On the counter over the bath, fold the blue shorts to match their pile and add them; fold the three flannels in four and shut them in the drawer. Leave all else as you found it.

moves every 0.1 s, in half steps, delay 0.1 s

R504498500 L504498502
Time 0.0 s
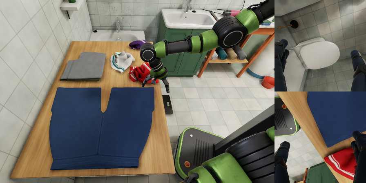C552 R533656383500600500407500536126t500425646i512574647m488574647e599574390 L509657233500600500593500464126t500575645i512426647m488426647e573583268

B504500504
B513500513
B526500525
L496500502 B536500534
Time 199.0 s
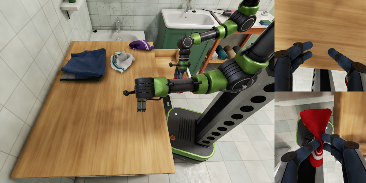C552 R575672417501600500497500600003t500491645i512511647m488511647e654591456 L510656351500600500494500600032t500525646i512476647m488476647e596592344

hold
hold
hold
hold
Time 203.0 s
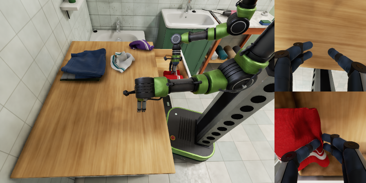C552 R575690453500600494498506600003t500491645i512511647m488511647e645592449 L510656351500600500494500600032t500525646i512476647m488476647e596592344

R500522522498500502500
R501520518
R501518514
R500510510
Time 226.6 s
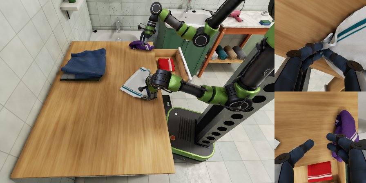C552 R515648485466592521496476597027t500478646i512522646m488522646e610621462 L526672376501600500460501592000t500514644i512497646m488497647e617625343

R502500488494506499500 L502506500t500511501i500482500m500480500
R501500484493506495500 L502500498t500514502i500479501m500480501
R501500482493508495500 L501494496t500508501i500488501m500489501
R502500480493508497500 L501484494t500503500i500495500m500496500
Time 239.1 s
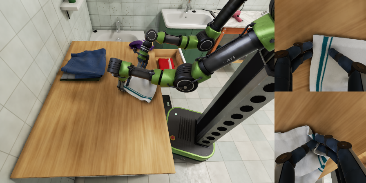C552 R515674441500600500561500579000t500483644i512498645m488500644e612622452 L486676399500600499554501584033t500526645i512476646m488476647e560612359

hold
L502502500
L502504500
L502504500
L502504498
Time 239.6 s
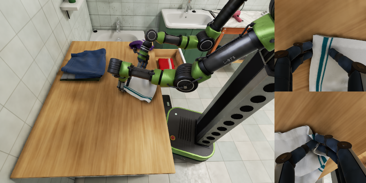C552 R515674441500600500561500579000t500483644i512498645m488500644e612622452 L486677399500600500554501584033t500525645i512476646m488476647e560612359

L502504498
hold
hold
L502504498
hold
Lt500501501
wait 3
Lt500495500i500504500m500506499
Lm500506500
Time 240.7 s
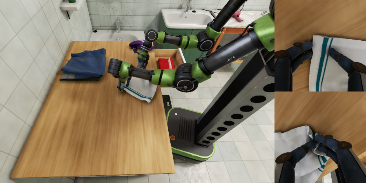C552 R515674441500600500561500579000t500483644i512498645m488500644e612622452 L486677399500600500554500584033t500525645i512476646m488475647e560612359

Li500504500
Lt500495500i500504500m500505500
Li500504500m500505500
Lt500496500i500504500m500505500
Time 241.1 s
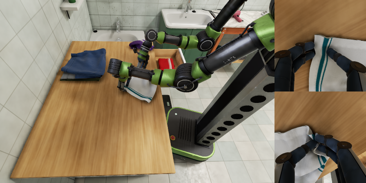C552 R515674441500600500561500579000t500483644i512498645m488500644e612622452 L486677399500600500554500584023t500521645i512480646m488481647e560612359

Lt500496500i500504500m500505500
Lt500496500i500504500m500505500
L502504498t500496500i500504500m500506499
Lt500496500i500504500m500506499
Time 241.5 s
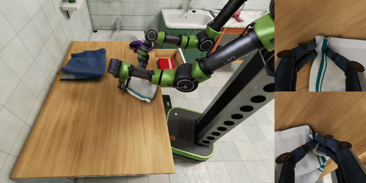C552 R515674441500600500561500579000t500483644i512498645m488500644e612622452 L486677399500600500554500584014t500517645i512485646m488487647e560612359

Lt500496500i500504500m500506499
Lt500496500i500505500m500505500
Lt500501500i500505500m500505500
Li500505500m500506500
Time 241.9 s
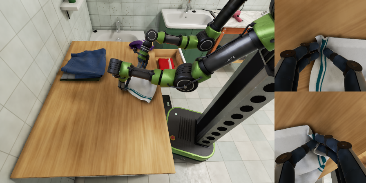C552 R515674441500600500561500579000t500483644i512498645m488500644e612622452 L486677399499600500554500584007t500514645i512489647m488491647e560612359

Li500505500m500507499
Li500505500m500507499
Lt500501501i500506500m500507499
Li500506500
Lt500493497i500507496m500510495
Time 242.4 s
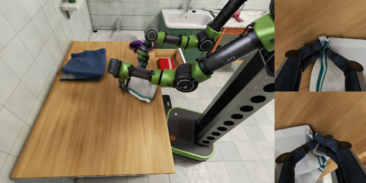C552 R515674441500600500561500579000t500483644i512498645m488500644e612622452 L486677399499600500554501584004t500516645i512495647m488494648e560612359

Lt500483493i500513493m500517491
Lt500476488i500517490m500522488
Lt500477489m500519490
hold
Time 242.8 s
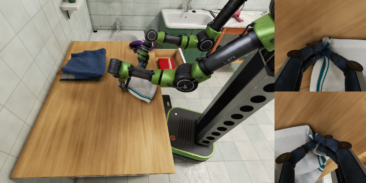C552 R515674441500600500561500579000t500483644i512498645m488500644e612622452 L486677399499600500554500584000t500514644i512499646m488499646e560612359

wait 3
R500496500 L502500498
R500486500e496486499 L502490498e496484501
R500472500e496470499 L502476498e496468501
R502454500e498454500 L502456498e496452501
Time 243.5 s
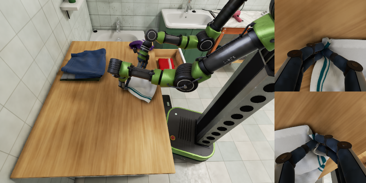C552 R515673441500600500561500579000t500483644i512498645m488500644e612622452 L486677399500600500554501584000t500513644i512499646m488499646e560612359

R504442501e498448500 L502440498e496446501
R504432499e496446499 L504430499e496444501
R504436501e496446499 L504436501e496444501
R502442500e496446501 L502442500e496444501
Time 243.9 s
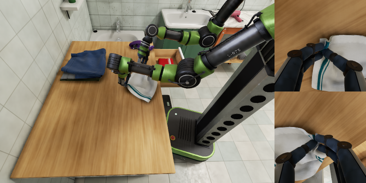C552 R515664441500600500561500579000t500483644i512498645m488499644e612614452 L486668399500600500554501584000t500513644i512499646m488499646e560604359

R502448500e496446501 L502448500e494444501
R500446500e496446499 L500446500e494444501
R502446498e496446499 L502446500e494444501
R502446498e496446499 L502446500e496444501
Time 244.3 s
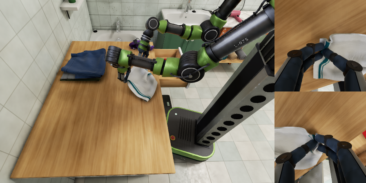C552 R515655441500600500561500579000t500483644i512498645m488499644e612605452 L486659399500600500554501584000t500513644i512499646m488499646e560595359

R502446498e496446499 L504446499e496444501
R502446500e496446501 L502446498e496444501
R502450500e496446501 L502448498e494444501
R502460500e496446499 L502458500e493442503
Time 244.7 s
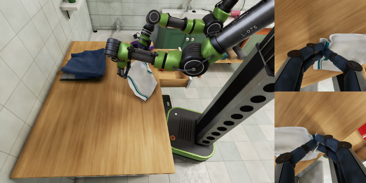C552 R515646441500600500561500579000t500483644i512498645m488499644e612596452 L486649399499600500554501584000t500513644i512499646m488499646e560586359

R502474500e498460500 L502474500e493458503
hold
hold
hold
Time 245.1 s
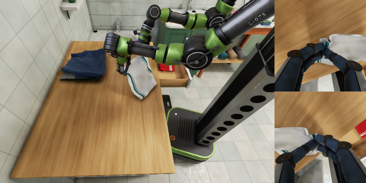C552 R515641441500600500561500579000t500483644i512498645m488499644e612588452 L486644399500600499554501584000t500513644i512499646m488499646e560578359

hold
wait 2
R504498501500498500500 L507482497502498500500
R506498501502496502500 L511468496502496500500
R506490501501492504500 L516460493502494502500
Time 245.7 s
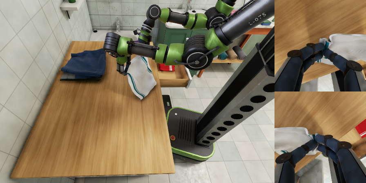C552 R515640441500600500561500579000t500483644i512498645m488499644e612589452 L487643399499600500553500585000t500513644i512499646m488499646e560579359

R508478501501490506500 L520462493499492504500
R508468501499488506500 L524462492499490504500
R510462502499486506500 L528460491499488504500
R512458500501484506500 L532456490501486504500
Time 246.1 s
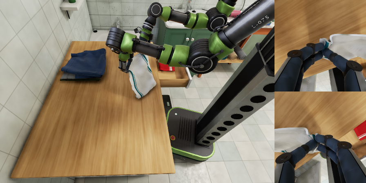C552 R516637442497600500556502583000t500483644i512498645m488499644e614589452 L490637397497600500549501587000t500513644i512499646m488499646e565581358

R514454501501482506500 L537454487501484504500
R516452501500482508500 L541452485501482504500
R516452499500482508500 L545452486501482506500
R518452499502480509500 L547452486501482506500
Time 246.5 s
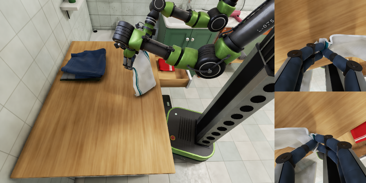C552 R518629442493600500547504588000t500483644i512498645m488499644e615589452 L495629395495600500540502591000t500513644i512499646m488499646e573585355

R521452498502480509500 L552452485501482506500
R523454498503480507500 L554454484501480504500
R525458497501480506500 L558458484501478504500
R525462495503480507500 L560462485501478504500
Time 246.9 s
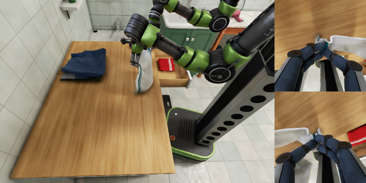C552 R521622441488599500536504593000t500483644i512498645m488499644e617590452 L504621393491600500530502595000t500513644i512499646m488499646e582589352

R527464495503480507500 L562464485501480504500
R528466493503480507500 L564466484501480504500
R530466493503480507500 L566468484501480504500
R532470492503482507500 L566470484503480505500
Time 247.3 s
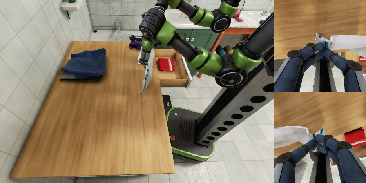C552 R525616440483599500524504597000t500483644i512498645m488499644e620590452 L514615390488599500518502598000t500513644i512499646m488499646e593591349

R532472492503484505500 L566472486503482505500
R532476492501484504500 L563476487503482505500
R532480492502486502500 L561480489501484504500
R530482491501486504500 L557482488502484502500
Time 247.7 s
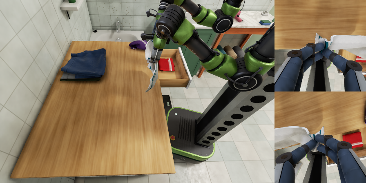C552 R530611439480598500515503599000t500484644i512498645m488499644e623591452 L525611387485599500506501600000t500513644i512500645m488499646e605592346

R528484491504488503500 L553484490502486502500
R526486493504490503500 L549488491502488502500
R523490494502492502500 L544490492502490502500
R520494493502492502500 L538492493502492500500
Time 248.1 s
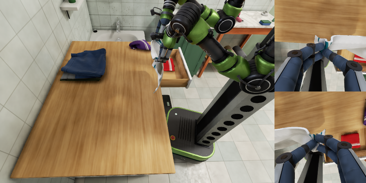C552 R534608438478598500508502600000t500484644i512498645m488499644e626591452 L533608385484599500498500600000t500513644i512500645m488499646e615592342

R517494495 L529494495502492500500
L519496495
R506498499500498500500
hold
